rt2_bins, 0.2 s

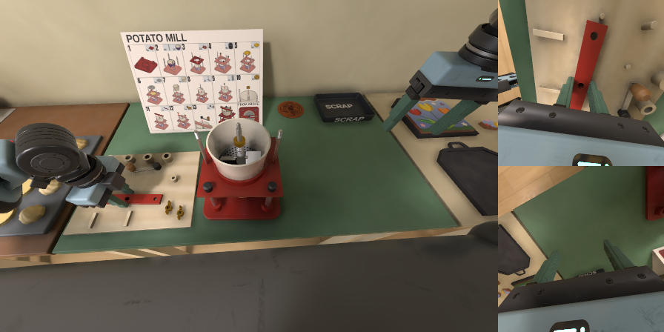R 420 -347 223, 0 -1 -100, 18 98 -1, 81. L 396 324 23, 0 0 -100, 100 -7 0, 28. Base. Head -4 56. Camera 193 -5 453, 55 -4 -83, -7 -100 0

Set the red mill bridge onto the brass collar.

0 128 128 128 128 128 128 67 128 126 145 128 128 128 255 128 128 128 128 128
